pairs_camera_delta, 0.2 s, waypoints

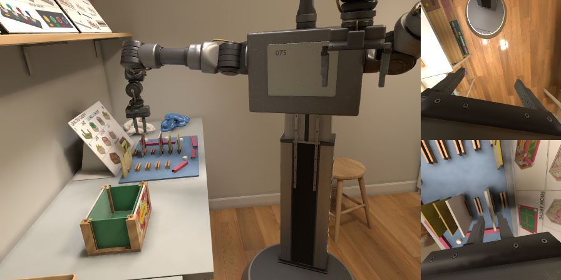R -346 -48 1497, 7 94 34, -100 9 -2, 28. L 332 -137 703, 8 94 34, 91 8 -41, 110. Base. Camera 576, -8 -94 -34

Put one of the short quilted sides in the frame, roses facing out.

R: position x=+2 y=+25 z=+9 rotation rx=-0.1 ry=+0.7 rz=+0.2 | L: position x=+0 y=+0 z=+0 | base forward=+0 left=+0 turn_left=+0.0
